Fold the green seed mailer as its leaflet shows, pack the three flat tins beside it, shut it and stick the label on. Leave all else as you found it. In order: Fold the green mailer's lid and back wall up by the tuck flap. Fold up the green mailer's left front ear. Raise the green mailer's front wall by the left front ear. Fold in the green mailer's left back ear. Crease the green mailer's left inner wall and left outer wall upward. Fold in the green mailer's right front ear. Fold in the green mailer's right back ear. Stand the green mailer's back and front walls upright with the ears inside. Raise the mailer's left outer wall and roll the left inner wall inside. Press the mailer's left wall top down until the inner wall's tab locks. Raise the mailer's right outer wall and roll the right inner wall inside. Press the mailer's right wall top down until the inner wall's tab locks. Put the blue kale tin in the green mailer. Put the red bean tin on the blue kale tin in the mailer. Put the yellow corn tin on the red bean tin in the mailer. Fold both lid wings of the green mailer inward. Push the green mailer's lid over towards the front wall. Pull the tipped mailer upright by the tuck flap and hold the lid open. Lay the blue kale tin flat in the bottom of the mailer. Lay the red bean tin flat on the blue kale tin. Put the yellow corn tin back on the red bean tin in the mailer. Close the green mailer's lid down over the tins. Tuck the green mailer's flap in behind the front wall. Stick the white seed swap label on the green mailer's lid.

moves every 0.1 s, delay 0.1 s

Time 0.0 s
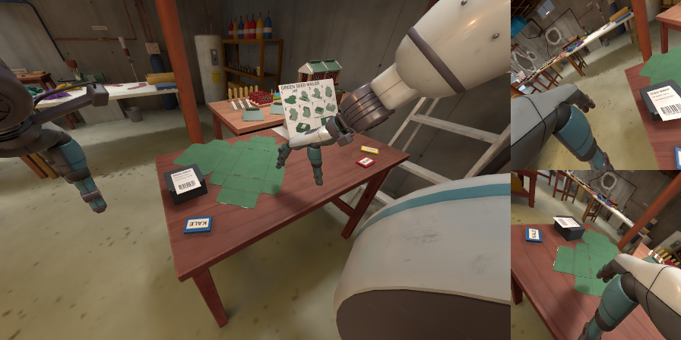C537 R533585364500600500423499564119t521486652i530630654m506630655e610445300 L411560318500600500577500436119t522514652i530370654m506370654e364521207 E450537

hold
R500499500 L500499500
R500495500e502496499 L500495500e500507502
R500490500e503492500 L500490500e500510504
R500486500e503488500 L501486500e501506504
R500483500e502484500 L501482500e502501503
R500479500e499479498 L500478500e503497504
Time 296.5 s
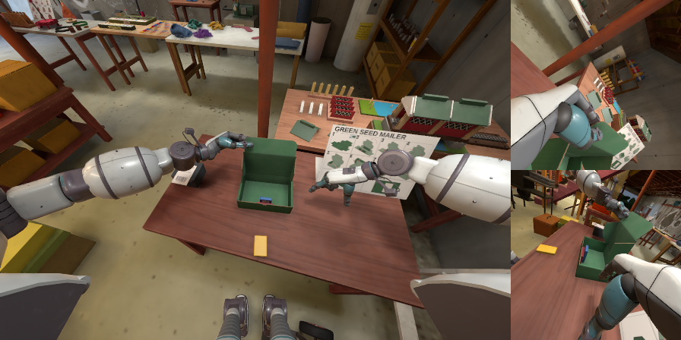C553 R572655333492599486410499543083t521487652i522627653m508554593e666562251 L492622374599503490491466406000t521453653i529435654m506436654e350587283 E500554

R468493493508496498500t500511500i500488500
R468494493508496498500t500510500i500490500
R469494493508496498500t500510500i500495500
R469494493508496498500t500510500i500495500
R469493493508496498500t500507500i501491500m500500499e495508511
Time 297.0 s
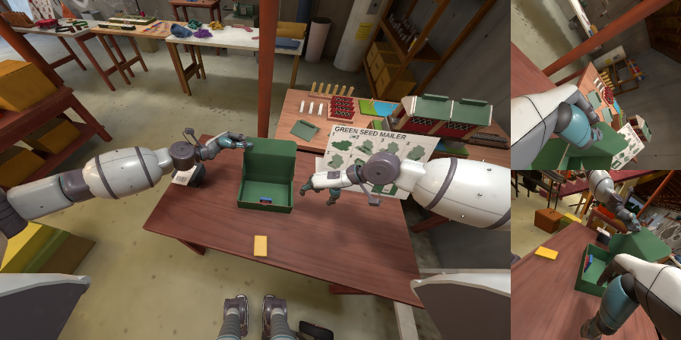C553 R556652331497600499407497536056t522504654i521607655m508554593e665566254 L492622374599503489491466406000t521453653i529435654m506436654e350587283 E500554

R469494493508496498500t500498500i500499500m501500500
R470494494508496498500t500499500i500501500m501500500
R469496494508496498500t500501500i499500500m500500501
R468496496509496498500t500504500i500501500m499500500
R468500498508496498500
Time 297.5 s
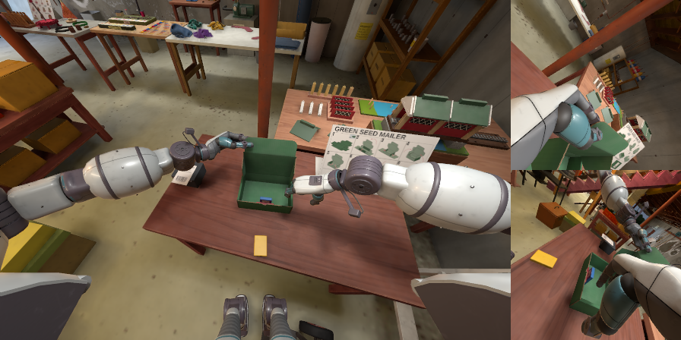C553 R540649328500599514404496529050t522509654i521604655m509554593e661572261 L492622374599503490491466406000t521453653i529435654m506436654e351587283 E500554

R469503502505496498500
R470506505503495499500
R471509508502495499500
R472511509502495499500
R473511510502495499500e479519524
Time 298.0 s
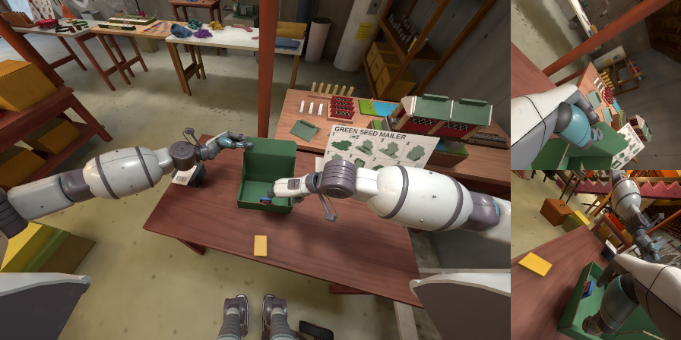C553 R524651330502597523402497520047t522511654i522604655m508554593e652586271 L492622374599503490491466406000t521453653i529435654m506436654e350587283 E500554

R473511510502495499500e478517524
R473512510502495499500
R478510507501496499500
hold
R498500501501500500500
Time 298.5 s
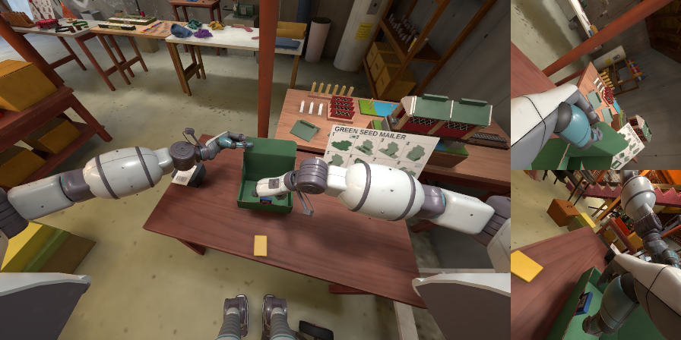C553 R509658335502597526401499511047t522511654i522604655m508554593e641596283 L492622374599503489491466406000t521453653i529435654m506436654e351587283 E500554

hold
hold
hold
R500507501
R500514502
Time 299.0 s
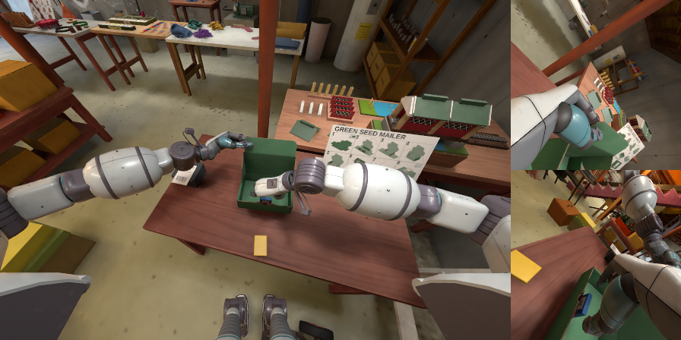C553 R509657335502596526401499512047t522511654i522604655m508554593e641596283 L492622374599503490491466406000t521453653i529435654m506436654e350587283 E500554

R500517502
R500516502
R500517501 Lt504466484
R499516501
R499509501
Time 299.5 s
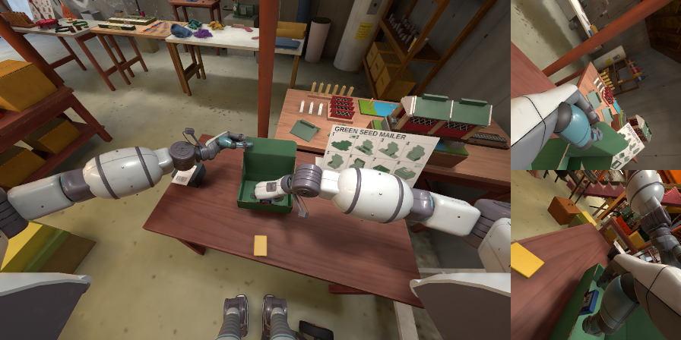C553 R509666336502596526401499512047t522511654i522604655m508554593e639599282 L492622374599503490491466406000t521453653i529435654m506436654e351587283 E500554

R500503500
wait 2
Ri500498500
Rt500504500i500495500
hold
Rt500504500i500495500
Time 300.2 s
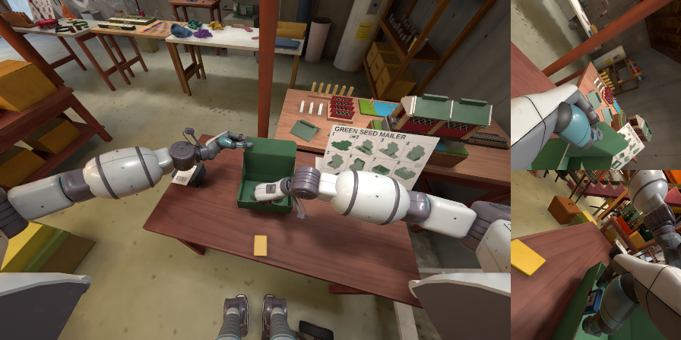C553 R509668336502596526401499512046t522512654i522602655m508554593e639600282 L492622374599503490491466406000t521453653i529435654m506436654e351587283 E500554

Rt500504500i500495500
Ri500495500
Rt500504500i500495500
Rt500504500i500495500
Rt500504500i500495500
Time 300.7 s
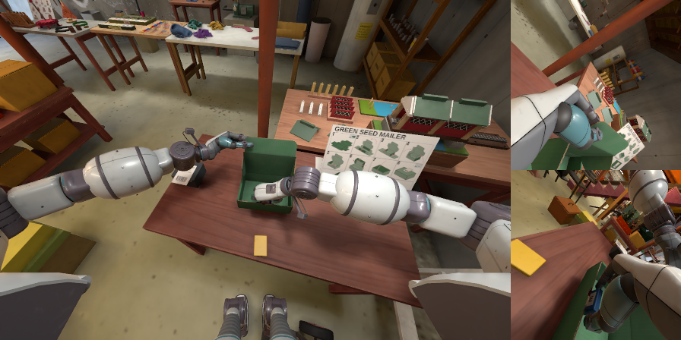C553 R509668336502596526401499512036t522518654i522595655m508554593e639600282 L492622374599503490491466406000t521453653i529435654m506436654e351587283 E500554

Rt500504500i500495500
Rt500505500i501495500
Rt500502500i500498500
Rt500505499i500495499m500500498
Rt501509498i501492498m500499496
Ri501491498
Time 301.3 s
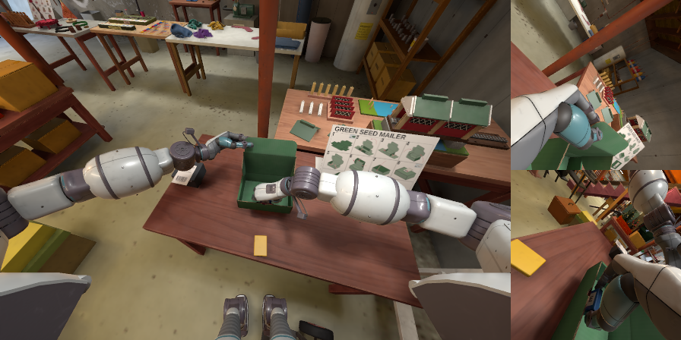C553 R509668336502596526401499512030t521522654i522590655m508554592e639600282 L492622374599503490491466406000t521453653i529435654m506436654e351587283 E500554

Rt500510499i501490499m500500496
Rm501500496
Rm501500496
Rt501510499m500500496
hold
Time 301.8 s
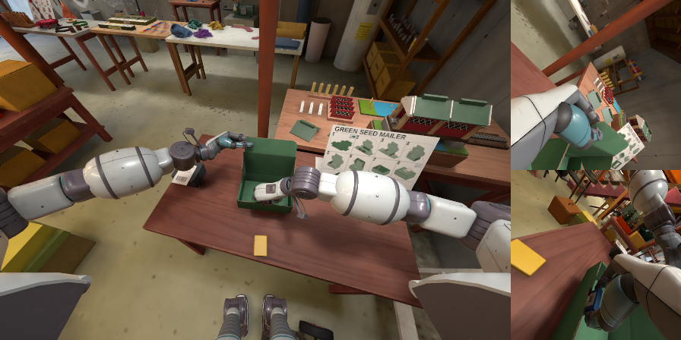C553 R509668336502596526401499512029t521522653i522590655m509554585e639600282 L492622374599503489491466406000t521453653i529435654m506436654e351587283 E500554

Rm500500496
hold
hold
R501501504501500500500m500501498
R501501508502500500500
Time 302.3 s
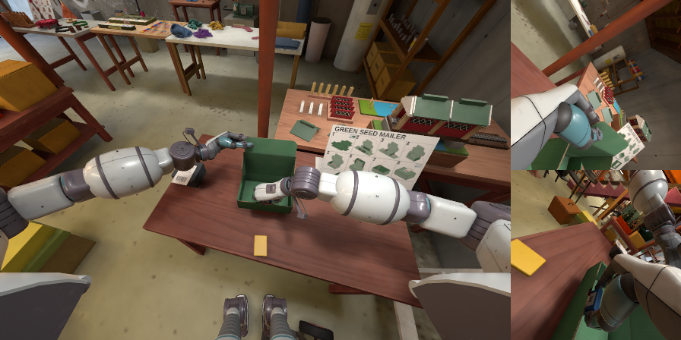C553 R509668336502596526401499512029t521522653i522590655m509554581e639600282 L492622374599503489491466406000t521453653i529435654m506436654e351587283 E500554

R501502511503500499500
R501503513503500499500
R502504514504500500500
R502506514504500500500
R502507513504500499500
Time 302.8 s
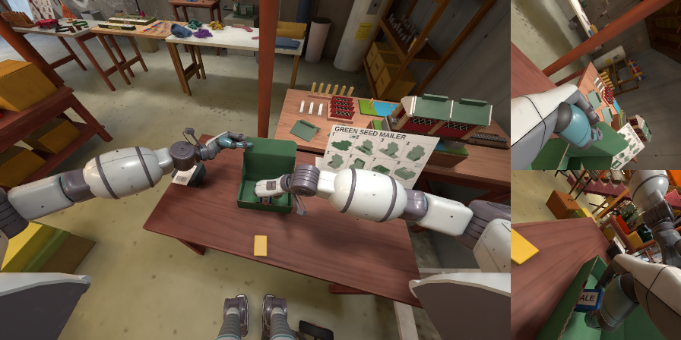C553 R510669343502595532401499511029t521522653i522590655m509555579e638600282 L492622374599503489491466406000t521453653i529435654m506436654e351587283 E500554

R501508512505500499500
R501509511505500500500
R501511511504500500500
R501512510504500499500
R500512509505500499500
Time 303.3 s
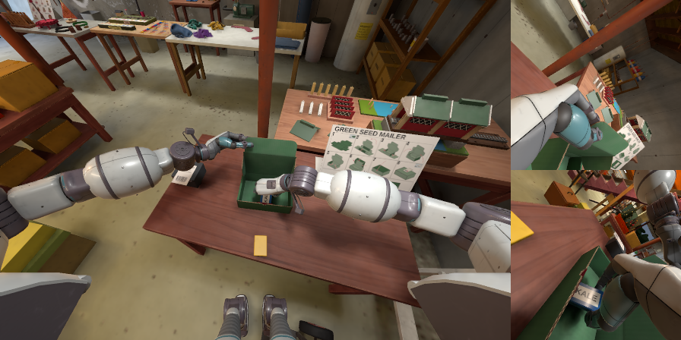C553 R511674349503592539401499511029t522522653i522590655m509555579e637603282 L492622374599503490491466406000t521453653i529435654m506436654e350587283 E500554

R501513507505500500500
R501513505504500500500
R501512503503500499500
R500509502503500499500
R500505501
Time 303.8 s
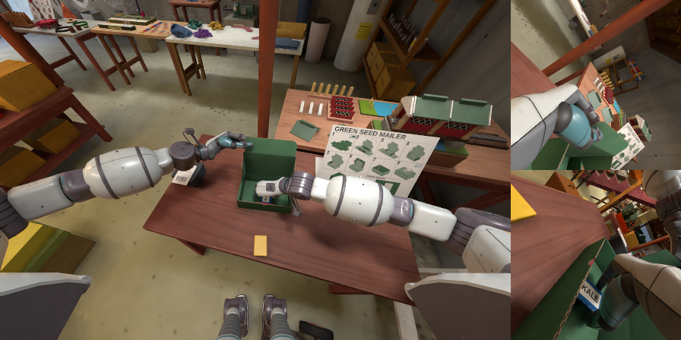C553 R511680352504589545401499511029t522522653i522590655m509555579e635606280 L492622374599503490491466406000t521453653i529435654m506436654e350587283 E500554

hold
hold
hold
Rt501505499i501495499 L501501504497500500500
Rt499500500i500499500 L501501508495500501500
Rt500499500i500501500 L501502510494500501500
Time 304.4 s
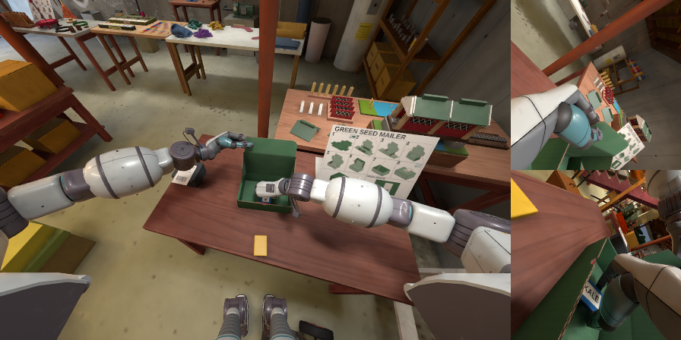C553 R511681353505589546401500511029t521522653i522590655m509555579e635607280 L492622375599503490491464407000t521453653i529435654m506436654e351587284 E500554

L501502510494500501500
Rt501499500i500501500 L501502510494500501500
Ri500501500 L501502510494500501500
R500499500t501494500i500505500m500500501 L501503510494500501500
R499496500498500501500t501491500i500511500m500499506 L501503510494500501500
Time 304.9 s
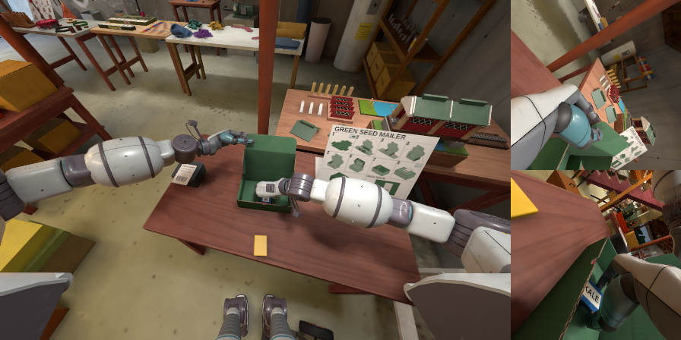C553 R511681353505589546401499511032t521521653i522592655m509555579e635607280 L493623380599503489492454412000t521453653i529435654m506436654e352579292 E500554

R499491499496500501500t501488500i500513500m500500507 L501503510494500501500e504490511
R499487498494500501500t500490500i500511500m500500508 L501503509495500501500e505492510
R499486495493500501500t500491500i500510500m500500507 L501503509495500501500e505491511
R499487495492500501500t500491500i500509500m500500506e503486511 L500503509495500501500e505490511
R500491492491500501500t500494500e502487511 L500503506496500501500e503493507
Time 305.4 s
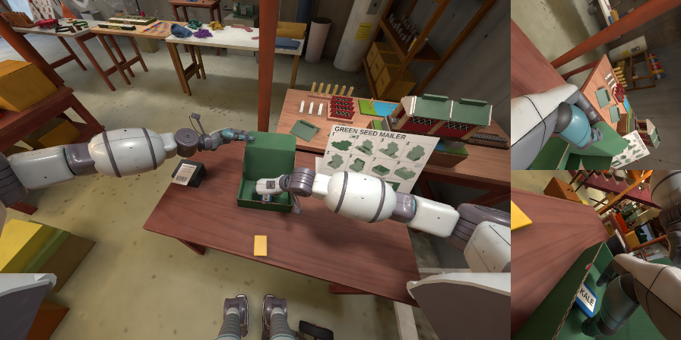C553 R511676351503592539401499511053t522507653i522608655m509554589e636604283 L493624385599503489492445417000t521453653i529435654m506437654e354573298 E500554

R499493492490500501500t500498500
R498495491490500501500
R498495491490500501500
R499496491490500501500m500500501
R499498490490500501500
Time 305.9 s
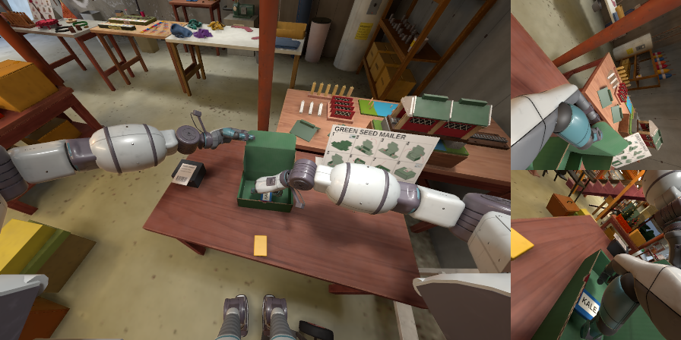C553 R510672346502597523401499512061t522502653i522614655m509554592e636599287 L493624386599503489493442419000t522453653i529435654m506437654e355571300 E500554

R498499490487500501500
R498501489484500502500
R498503489482500502500
R499504489482500502500
R499502493488500501500
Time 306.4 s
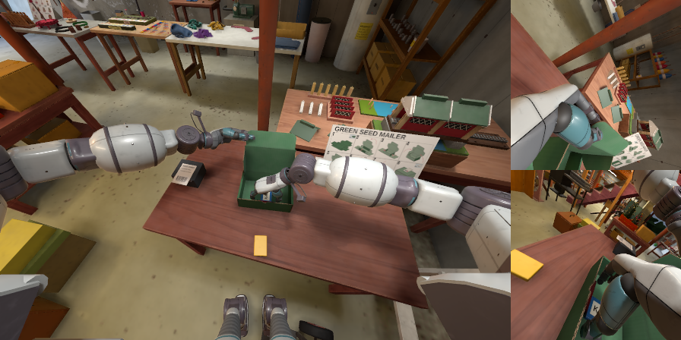C553 R509673339499600499401499512061t522502653i522614655m509554593e635597290 L493624386599503489493442419000t522453653i529435654m506437654e355571300 E500554

hold
hold
hold
R500501499t500503500i500498500
R500503497t500504500i500497500
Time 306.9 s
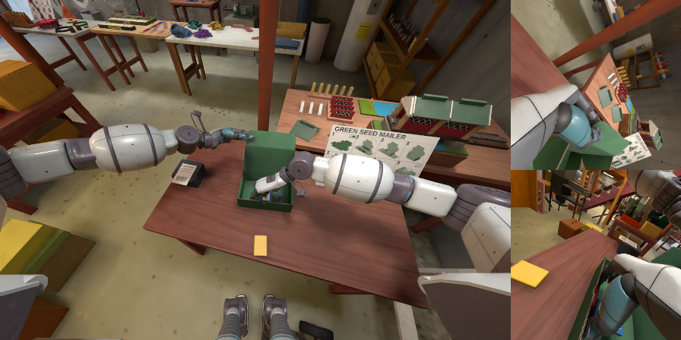C553 R509673336498599488401499512061t522502653i522614655m509554593e634597292 L493624386599503489493442419000t522453653i529435654m506437654e355571300 E500554

Rt500504500
Rt500504500i500497500
Rt500504500i500497500
Rt500504500i500497500
Rt500504500i500497500
Rt500504500i500497500
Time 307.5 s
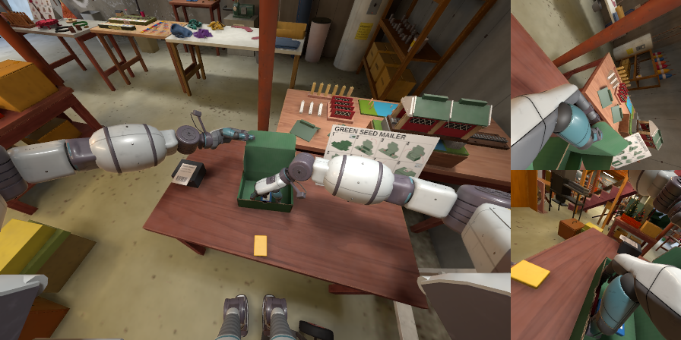C553 R509674336498599488401499512051t522509653i522608655m509554593e634597291 L493624386599503489493442419000t522453653i529435654m506437654e355571300 E500554

Rt500504500i500497500
Rt499500500i500501500
Rt500503500i500497500m500500499
Rt500507500i500493500m500499496
Rt501509500i501491500 Lt502466484
Rm500500496
Rt501509500i501490500m500500496
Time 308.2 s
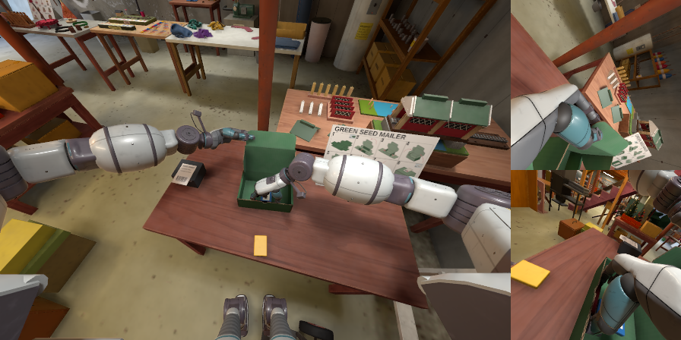C553 R509674336498599488401499512047t522512653i521606655m509554590e634597291 L493624386599503489493442419000t522453653i529435654m506437654e355571300 E500554

R500496502m500500496
R501491503m500500496
R501488504m500500496
R501490505
R501494509m500500496
